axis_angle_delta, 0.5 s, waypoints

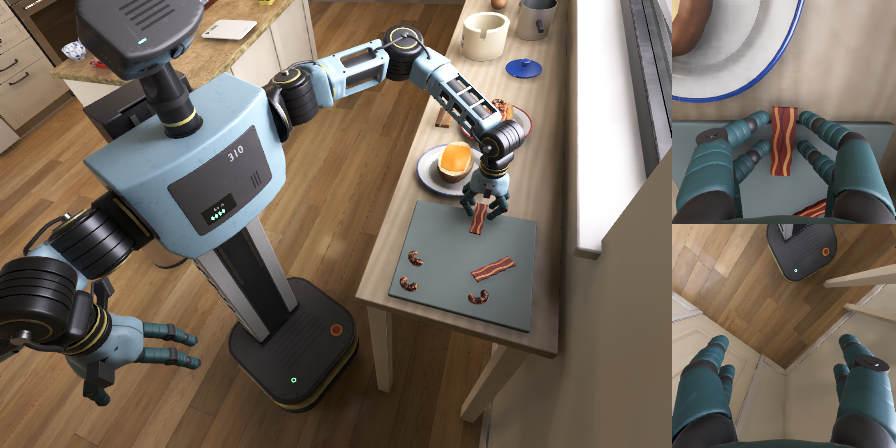R 275 -299 268, 0 0 -100, 48 88 0, 112, tips 19 -66 131, 19 66 131, -19 66 131, -19 -66 131. L 455 448 28, 0 0 -100, 94 35 0, 31, tips 19 23 131, 19 -23 131, -19 -24 131, -19 23 131. Base. Camera 647 -202 788, -48 40 -78, 75 65 -12

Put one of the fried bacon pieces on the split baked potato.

right position: 0.0 0.0 0.0; rotation: 0.65 0.33 0.69 0.5; thumb: 0.0 0.0 0.0; index: 0.0 0.0 0.0; middle: 0.0 0.0 0.0; ring: 0.0 0.0 0.0
left position: 0.3 -0.7 0.0; gripper: 3.0; thumb: 0.0 0.0 0.0; index: 0.0 0.0 0.0; middle: 0.0 0.1 0.0; ring: 0.0 0.0 0.0
base: 0.0 0.0 0.0
